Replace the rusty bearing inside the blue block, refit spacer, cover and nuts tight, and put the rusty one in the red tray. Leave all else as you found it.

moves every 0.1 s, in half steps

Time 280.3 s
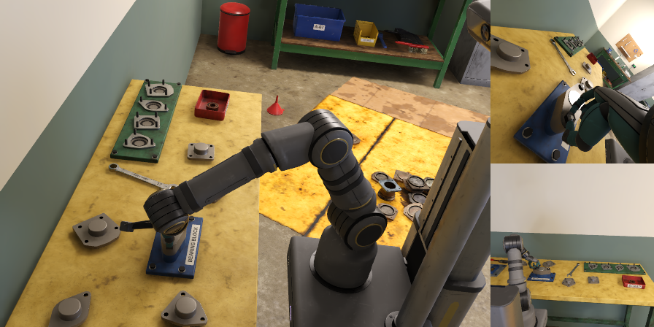C535 R484696444500600503510497599006t511527591i516552593m506538553e553621441

hold
hold
R503502499500500500500t506519489i503480487
Rt502507497i500492496
Rt500499500i500501500
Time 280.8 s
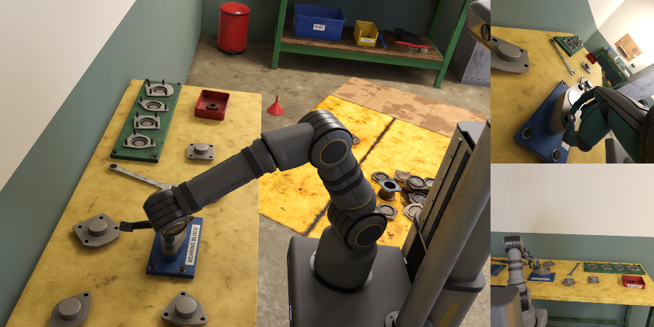C535 R484696444500600503511497599006t510526591i516552593m506538553e553621441

Rt500498500
Rt500497500i500502500
R500498500500498500500t500497500i500503500
R499498502500500500500t500495500i499506500m500500501
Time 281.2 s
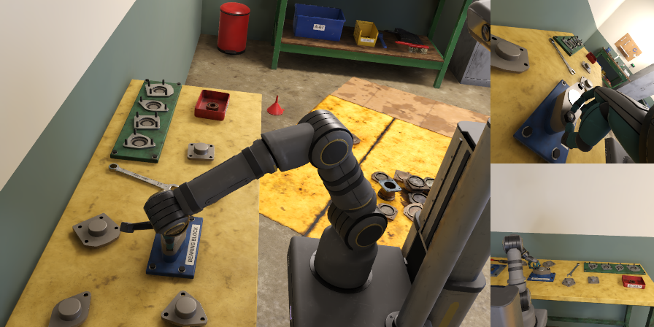C535 R485696443500600503511497599009t510524591i516554592m506538553e553621441

R499496502t502494500i499509499m500499505
R499496502i498506499m500500505
Rt503498500i499502499m500500505
Rm500500505
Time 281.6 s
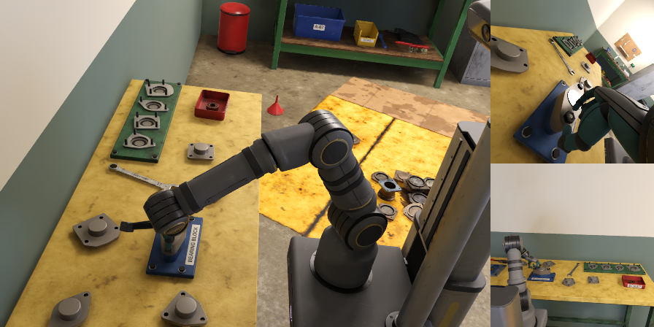C535 R485696443500600503511497599018t513519591i514561591m506537559e553621441

Ri500499500
hold
hold
R501490503t500494500i499506500
R501480503t499489502i498511503
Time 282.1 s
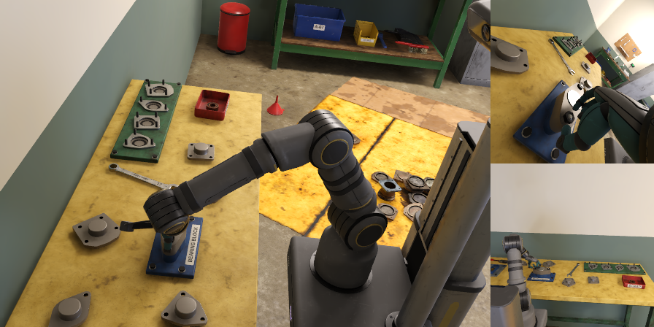C535 R485695443500600503511497599022t514516591i514564592m506537562e553621441

R501460503500492500500t499485508i499516509
R503444502500482500500t499485512i499517513
R513424502500468500500t500482510i500515509
R528412501500460500500t502487505i501508503
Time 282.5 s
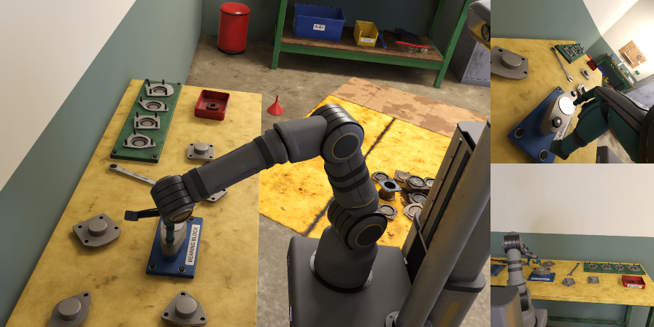C535 R486685443500600503500497600054t513495604i512586605m506537562e557618442

R549408501500458500500t500493501i501504499
R567414500500460500500t500497499
R574426500500466500500
R568440499501474498500
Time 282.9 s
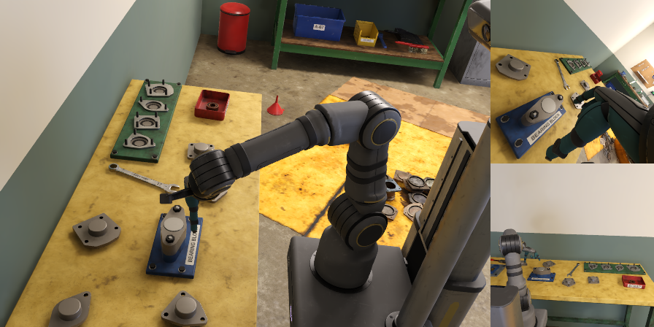C535 R496672443498600503478497597060t513490603i513588604m506537562e574612448

R552458501501482498500i500501500
R533474500499488497500
R519486500
hold
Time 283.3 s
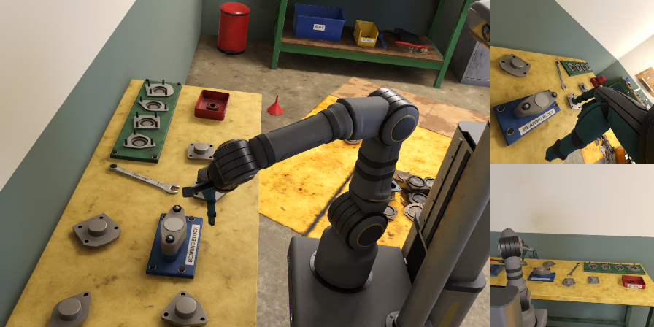C535 R502667443499600503471497596061t513490603i513589604m506537562e583612451

hold
R499500502500500500500
hold
hold
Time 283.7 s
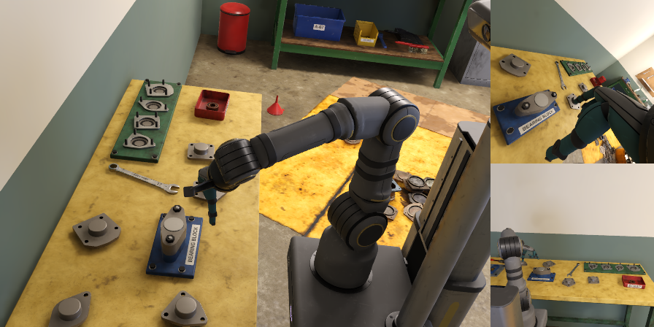C535 R502667443499600503471497596061t513490603i513589604m506537562e583612451

hold
hold
hold
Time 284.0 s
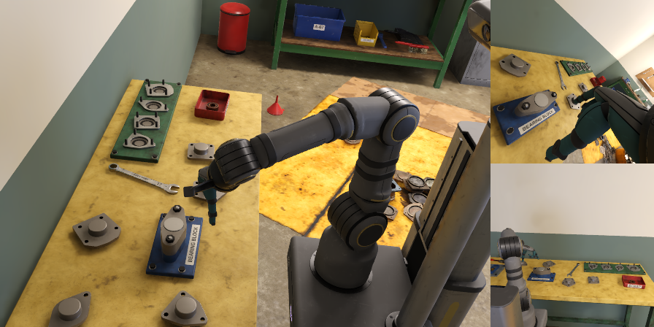C535 R502667443499600503471497596061t513490603i513589604m506537562e583612451

hold
hold
hold
hold
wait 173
done
